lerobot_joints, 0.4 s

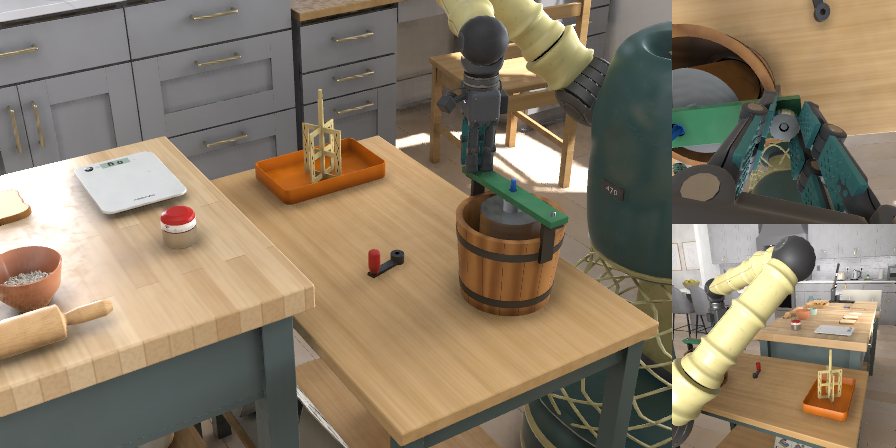R joints 144 32 62 119 132 76 93, 539 -33 236, -1 0 -100, -39 -92 0, 24. Torso joints 405. Camera 1531 1201 1010, -42 -76 -50, -87 50 -2
{"j1.pos": 143.6, "j2.pos": 31.6, "j3.pos": 62.2, "j4.pos": 118.9, "j5.pos": 132.2, "j6.pos": 75.9, "j7.pos": 93.3, "grip.pos": 21, "t1.pos": 404.7}

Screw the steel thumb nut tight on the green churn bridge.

{"j1.pos": 143.8, "j2.pos": 31.5, "j3.pos": 62.0, "j4.pos": 118.8, "j5.pos": 132.4, "j6.pos": 75.8, "j7.pos": 94.3, "grip.pos": 38, "t1.pos": 404.8}
